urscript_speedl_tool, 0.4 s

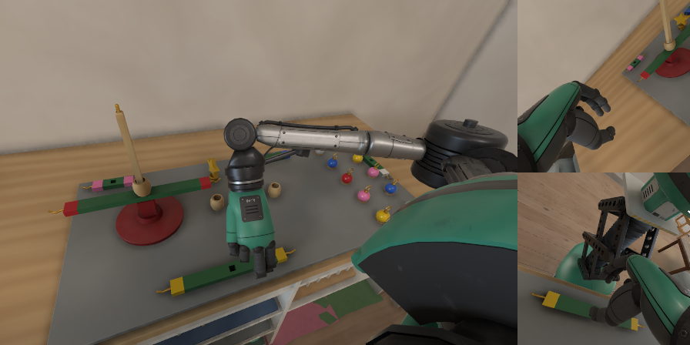R 40 409 246, 6 100 7, 20 6 -98, 50, tips 15 14 124, 23 79 125, 7 79 125, -10 40 66, -21 39 59. L -447 212 136, 0 100 1, 14 1 -99, 26, tips 15 -27 124, 24 -67 125, 6 -68 125, -10 -40 66, -22 -39 60. Base. Head -40 34. Camera 519, 6 65 75, 100 -10 0

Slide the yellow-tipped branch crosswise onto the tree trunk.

speedl(in_tool([-0.016, 0.016, -0.010, -0.10, -0.18, -0.38]), a=5) # right
rq_move(123) # right
set_thumb([0.000, 0.000, 0.000]) # right
set_index([0.000, 0.000, 0.000]) # right
set_middle([0.000, 0.000, 0.000]) # right
set_ring([0.000, 0.000, 0.000]) # right
set_little([0.000, 0.000, 0.000]) # right
speedl(in_tool([0.000, 0.000, 0.000, 0.00, 0.00, 0.00]), a=5) # left
rq_move(187) # left
set_thumb([0.000, 0.000, 0.000]) # left
set_index([0.000, 0.000, 0.000]) # left
set_middle([0.000, 0.000, 0.000]) # left
set_ring([0.000, 0.000, 0.000]) # left
set_little([0.000, 0.000, 0.000]) # left
set_base([0.000, 0.000, 0.000])
set_head([0.00, 0.00])
